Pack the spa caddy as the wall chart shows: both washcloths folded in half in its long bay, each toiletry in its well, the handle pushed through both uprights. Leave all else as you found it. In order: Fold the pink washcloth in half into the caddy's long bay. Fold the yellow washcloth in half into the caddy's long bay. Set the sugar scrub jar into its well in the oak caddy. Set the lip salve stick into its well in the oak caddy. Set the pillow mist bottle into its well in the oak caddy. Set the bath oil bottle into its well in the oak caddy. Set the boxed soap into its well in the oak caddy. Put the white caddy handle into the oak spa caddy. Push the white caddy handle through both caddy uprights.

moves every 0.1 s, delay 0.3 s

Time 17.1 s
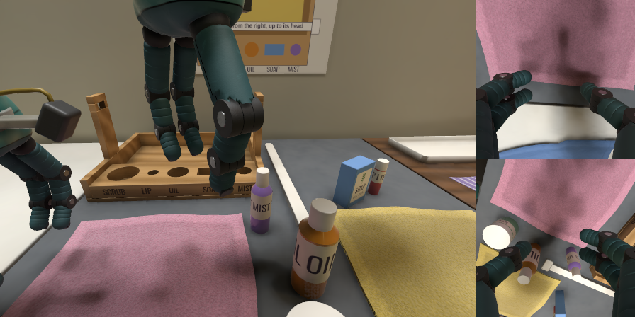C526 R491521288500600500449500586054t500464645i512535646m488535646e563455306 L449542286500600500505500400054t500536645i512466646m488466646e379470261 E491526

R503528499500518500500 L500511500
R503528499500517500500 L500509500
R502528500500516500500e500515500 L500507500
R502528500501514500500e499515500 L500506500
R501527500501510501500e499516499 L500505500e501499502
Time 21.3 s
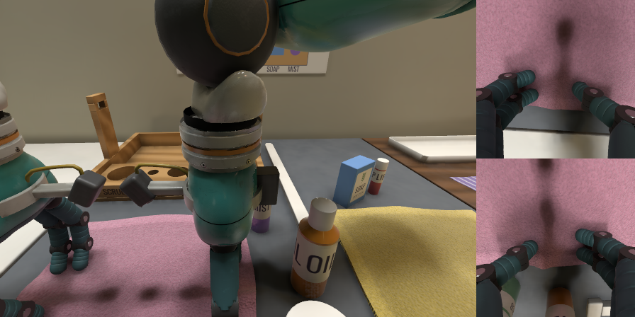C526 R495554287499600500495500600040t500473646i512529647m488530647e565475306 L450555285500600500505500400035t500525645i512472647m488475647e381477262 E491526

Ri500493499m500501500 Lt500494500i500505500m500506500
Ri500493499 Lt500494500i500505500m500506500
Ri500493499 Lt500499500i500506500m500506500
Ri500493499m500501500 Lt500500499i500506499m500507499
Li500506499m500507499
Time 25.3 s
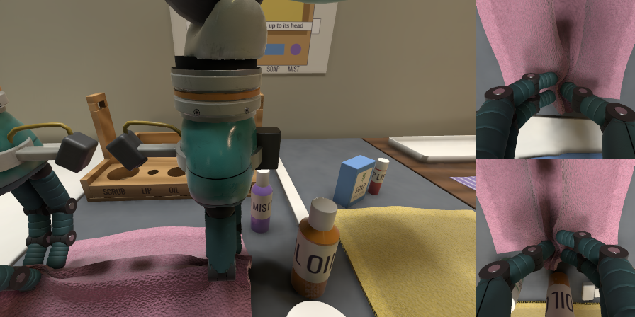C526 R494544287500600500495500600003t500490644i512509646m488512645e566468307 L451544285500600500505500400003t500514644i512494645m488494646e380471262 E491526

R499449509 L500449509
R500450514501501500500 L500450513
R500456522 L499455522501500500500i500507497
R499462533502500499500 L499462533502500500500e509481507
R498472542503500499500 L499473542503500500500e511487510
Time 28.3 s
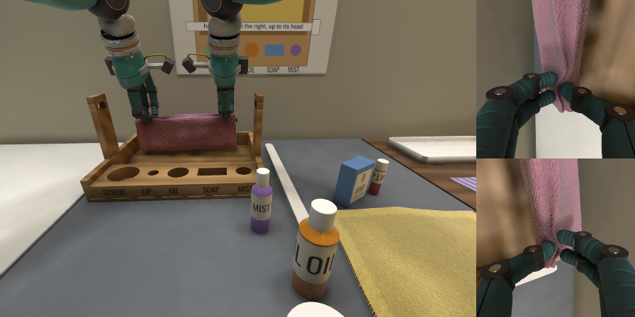C526 R491534375498591541496459591002t500492643i512509647m488512645e552468307 L447534372498591541504541409002t500513644i512494646m488494646e411472284 E491526

R500522482494500500500t500509496 L501522483494500500500m500509496
R500517487496500500500m500493498 L501517487496500500500
R500510492498500500500 L500510492498500500500
hold
R500501500499500500500
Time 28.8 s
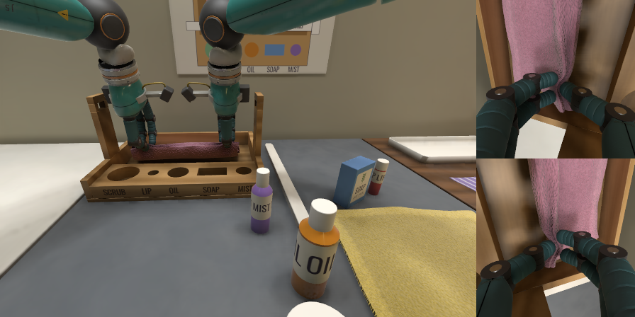C526 R492546364499595531496469595002t500491644i512509647m488512645e554473307 L448547361498595531504531405002t500513644i512494646m488494646e408477282 E491526

hold
hold
R500499500t500509496i500490496m500495498 Lt500491497i500507497m500508497
R500497500t500498499i500501498m500503499 L500498500t500501499i500496500m500497500
R500493501t500482501i500517500m500516501e501492501 L500493501t500514501i500480501m500480501
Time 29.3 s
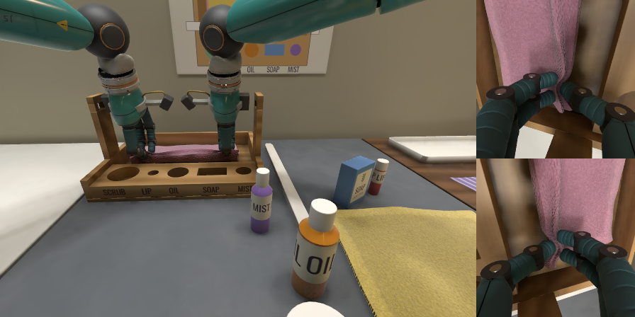C526 R492548362499596529496471595002t500491644i512509647m488511645e554474306 L448549360498595530504530405002t500513644i512494646m488494646e408478282 E491526

R500488502t500475501i500520500m500523501 L500487502t500522501i500474501m500474501
R501476502501500500500t500476502i500523501 L501476501t500521501i500475500
R501463500t500486500i500515500 L502463500t500512501i500485500m500485500
R503456494t500495500 L504456494t500504500
R504456486 L505455487
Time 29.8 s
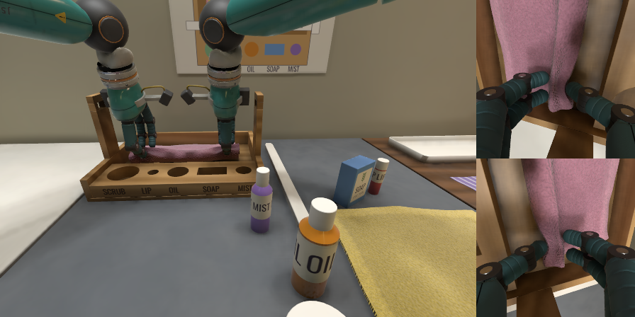C526 R492544363499596530496470595036t500473645i512524647m488527646e555470307 L448545360498595530504530405036t500529645i512476647m488476647e407474282 E491526

R506461475499500500500e519473499 L507460476
R508469465497500500500 L509469466498500500500
R510476458496500499500 L510477459496500499500
R512481455496500499500 L513481456495500499500
R516486454495500500500 L517485455495500500500
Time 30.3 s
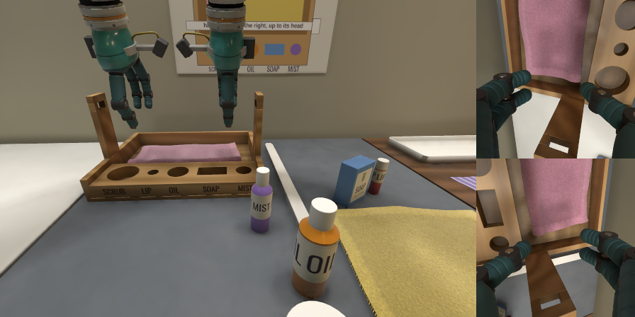C526 R494522355498595530496470595054t500464645i512535647m488535646e564456307 L450522353498595530504530405053t500536645i512465647m488465647e400463279 E491526

R521489456495500500500e527489493 L523488457495500500500
R528493458494501500500e530490491 L529492460495500500500
R532496461494501500500e533493489 L534495463495501500500
R537501465495501500500e537496486 L538500467495501500500
R541503469496501500500 L541502472495501500500
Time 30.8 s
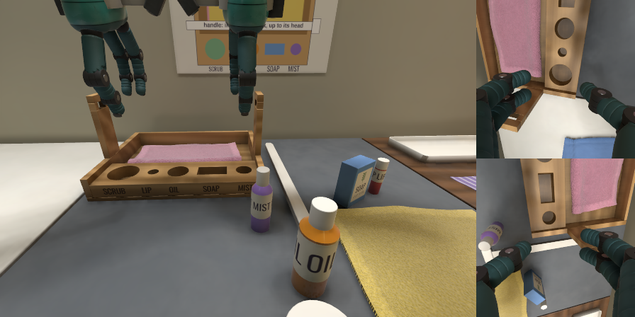C526 R503512330499597523495477597054t500464645i512535647m488535646e579450303 L460513329499598522504522403053t500536645i512465647m488465647e397457277 E491526

R544506473495501499500 L544506476496501500500
R546509478495501499500 L546508480496501500500
R546510481496501500500 L548509483496501499500
R546510481497501500500 L548510485497501499500
R547511481497502500500 L548511484497502500500
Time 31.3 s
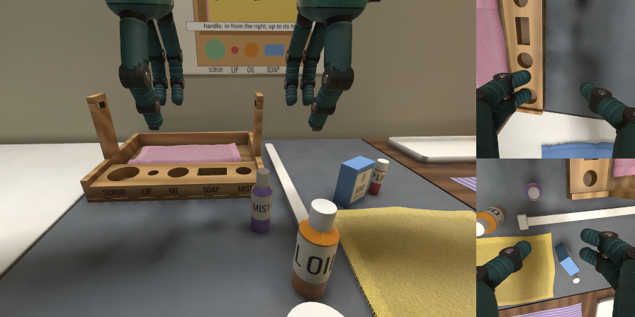C526 R525514313500599515497485599054t500464645i512535647m488535646e602449292 L481515312499599514502514401053t500536645i512465647m488465647e412458284 E491526

R547511482496502500500 L548511484497502500500
R547511482496501499500 L547510484497501499500
R547510482497501499500 L547510485497501499500
R547511482497501500500 L548511484497501499500
R546512482496501500500 L547512484497501500500
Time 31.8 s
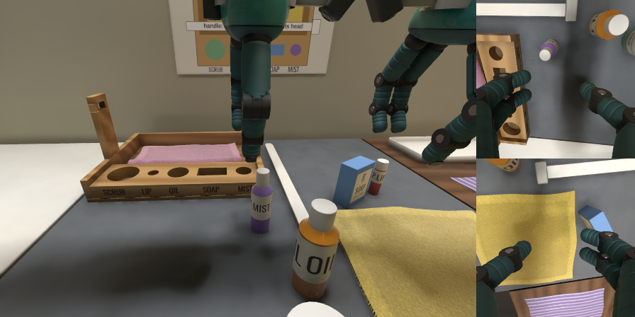C526 R550520302499600509500491600054t500464645i512535647m488535646e623448272 L508520303499600508500508400053t500536645i512465647m488465647e436462290 E491526

R544516483496501500500 L545516485497501500500
R542522484497501500500 L543522486497501499500
R537530486498501499500 L537531488498501499500
R529537489498501499500 L529538491499501500500
R518541494 L518541495499501500500
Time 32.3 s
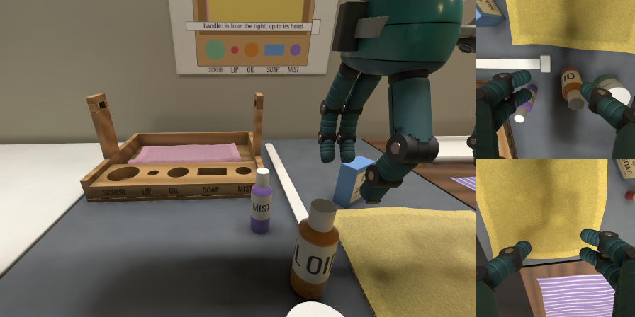C526 R575528292499600502502498600054t500464645i512535647m488535646e633443247 L533528294499600502498502400053t500536645i512465647m488465647e460467288 E491526

R509539497 L508539498
R502529499 L502529499
R500517500 L500517500
R500508500 L500508500
hold
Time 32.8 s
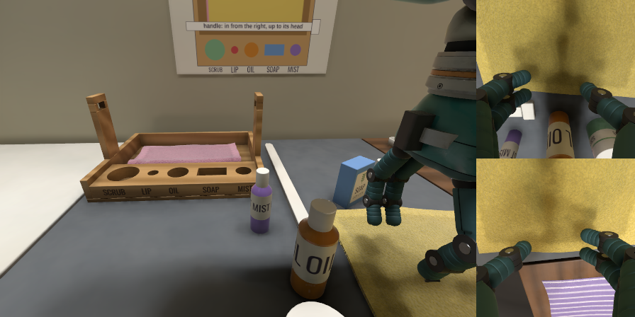C526 R586548288500600500503500600054t500464645i512535647m488535646e633446249 L544548290499600499497499400053t500536645i512465647m488465647e470478283 E491526

hold
hold
R499501501 L500502500500499500500
R500503502500499500500 L499505500500498500500
R500505503500498500500 L499507500500498500500
R500506504500498500500 L499507500500498499500
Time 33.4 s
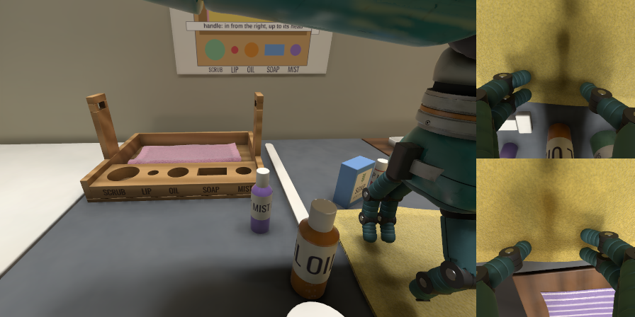C526 R587551288500600500503500600054t500464645i512535647m488535646e633447250 L544551290500600500497500400053t500536645i512465647m488465647e471479283 E491526

R501506503 L499507500
R501506501500499500500 L499507500500499500500
R500504500 L500505500
R500503500 L500503500
hold
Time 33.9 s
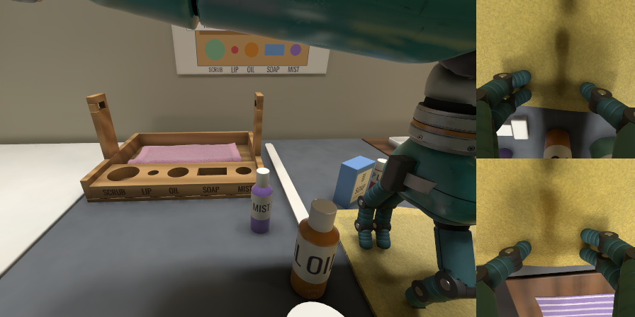C526 R587554289500600500501500600054t500464645i512535647m488535646e633449252 L544554290501600500500500400053t500536645i512465647m488465647e470482283 E491526

R500502500
hold
hold
R500501500 Lt500501500
Rm500501501
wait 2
Rt500505500i500495500m500495500 Lt500495500i500505500m500505500
hold
Rm500495500
Rt500505500i500495500m500495500 Lt500495500i500505500m500505500
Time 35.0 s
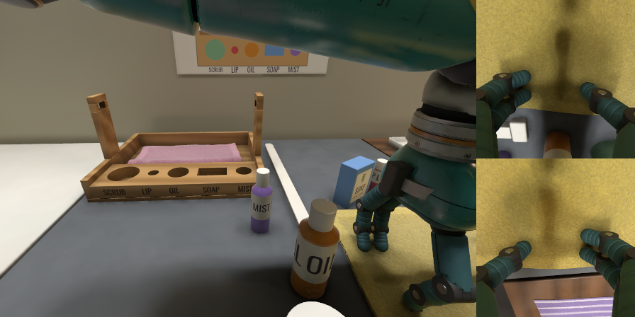C526 R587554290500600500500500600054t500464645i512535646m488534647e633450252 L544555290501600500500500400054t500536645i512465646m488465647e470482283 E491526

Rt500505500i500495500m500495500 Lt500495500i500505500m500505500
Rt500505500m500494500 Lt500495500i500505500
Rt500505500i500495500 Lt500495500i500505500m500505500
Rt500505500i500495500m500494500 Lt500495500i500505500m500506500
Rt500505500i500495500m500494499 Lt500494500i500506500
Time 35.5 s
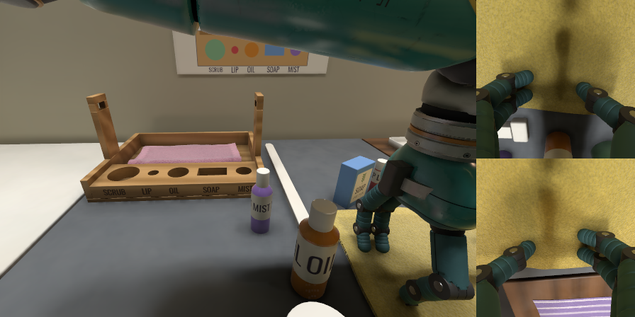C526 R587554290500600500500500600044t500470646i512531647m488531647e633450252 L544555290501600500500500400045t500530646i512469647m488467647e470482283 E491526

Rt500506500i500495500m500494500 Lt500494500m500501500
Rt500506500i500494500m500493500 Lt500494499i500506499
Rt500506500m500494500 Lt500493499i500506499m500501499
Rt500507499i500494499m500493499 Li500506499
Rt500507499i500494499m500492499 Lt500494500i500506500m500501500
Rt500507499i500494499 Lt500495500
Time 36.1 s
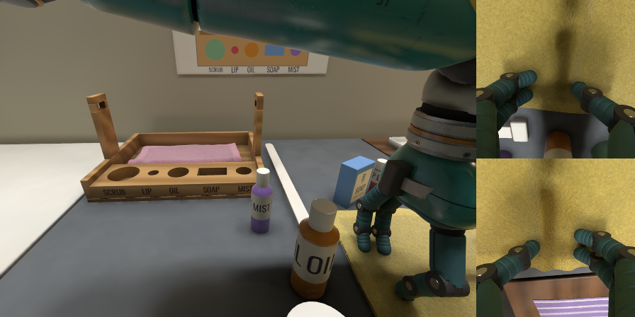C526 R587554290500600500500500600035t500475646i512527647m488527648e633450252 L544555290501600500500500400038t500525646i512472647m488466647e470482283 E491526

Rt500506500i500495500m500493500 Lt500494500i500506500
Rt500506500i500495500m500494500 Lt500494499i500501499
Rt500506500i500495500m500493500 Lt500493499
Rt500507499i500494500m500492499 Lt500494500
Rt500507500i500494500m500492499 Lt500494500
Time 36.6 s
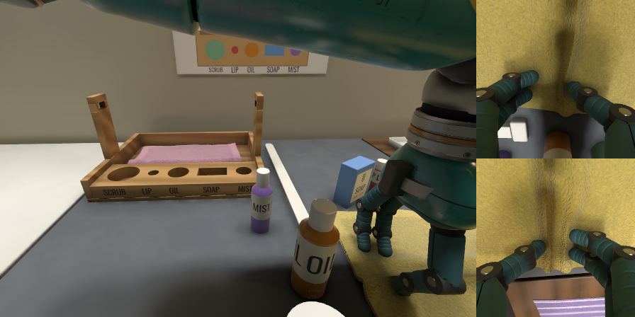C526 R587554290500600500500500600024t500482646i512522647m488521648e633450252 L544555290501600500501500400032t500519646i512474648m488466647e470482283 E491526

Rt500506500i500494500m500492499 Lt500494500i500501500m500501500
Rt500506499i500493499m500492499 Lt500496498i500503499m500503499
Rt500502499i500493499m500493499 Lt500492496i500508498m500508498
Ri500494500m500492499 Lt500488494i500512497m500512498
Ri500494500m500497499 Lt500488495m500512498
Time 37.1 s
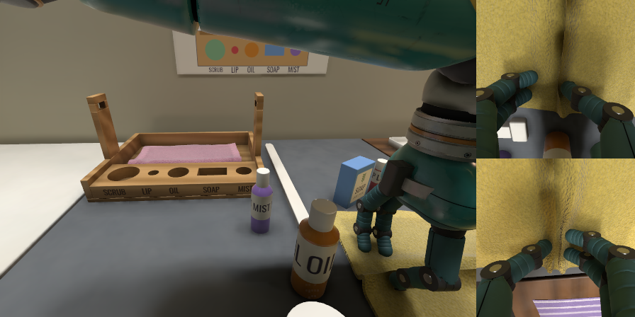C526 R586554290500600500500500600011t500488647i512517647m488515648e633450252 L544555290501600500500500400027t500513646i512473647m488466647e470482283 E491526

Ri500494500
Ri500493499 Lt500495498i500506499m500506499
Rt500506498i500495498m500494498 Lt500496499m500505500
Rt500511495i500492496m500490496 Lt500496499i500505500
Rt500515493i500489495m500487495 Lt500495498i500505499
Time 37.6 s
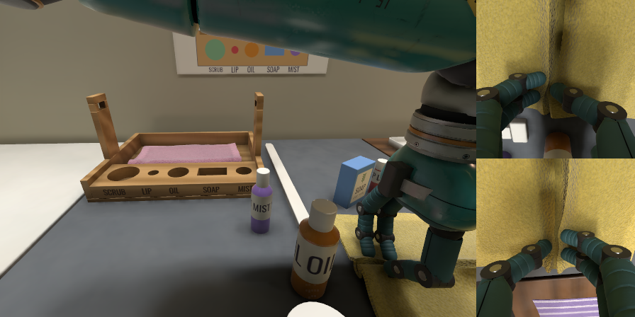C526 R586554290500600501500499600009t500487647i512513648m488513648e633450252 L544555290501600500500500400005t500502641i512482644m488477645e470482283 E491526

Rt500514493i500489495 Lt500494498i500506499m500504499
Li500507499m500505499
hold
Lt500494498i500507498
Lt500493497i500507498m500504499
R500501499 L500500500i500508498m500504499
